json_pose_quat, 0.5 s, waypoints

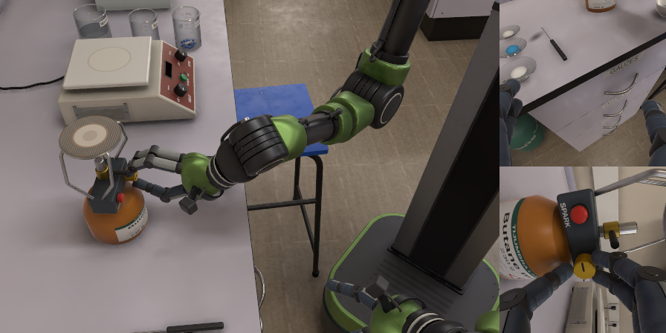R 625 -440 107, 51 -85 -15, 2 -16 99, 19, tips 0 -19 145, 12 17 147, -12 17 146. L 620 -56 59, 29 -80 -53, -96 -21 -21, 126, tips 0 75 145, 12 -74 147, -12 -74 147. Camera 919 51 724, -52 -42 -74, -64 77 1
{"right": {"position": [0.625, -0.440, 0.107], "rotation": [0.624, 0.736, 0.179, 0.193], "gripper": 0.019, "thumb": [0.000, -0.019, 0.145], "index": [0.012, 0.017, 0.147], "middle": [-0.012, 0.017, 0.146]}, "left": {"position": [0.620, -0.056, 0.059], "rotation": [0.228, 0.650, -0.585, 0.429], "gripper": 0.126, "thumb": [0.000, 0.075, 0.145], "index": [0.012, -0.074, 0.147], "middle": [-0.012, -0.074, 0.147]}}

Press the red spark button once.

{"right": {"position": [0.614, -0.412, 0.106], "rotation": [0.584, 0.779, 0.120, 0.193], "gripper": 0.026, "thumb": [0.000, -0.021, 0.145], "index": [0.012, 0.021, 0.147], "middle": [-0.012, 0.021, 0.146]}, "left": {"position": [0.621, -0.056, 0.058]}}
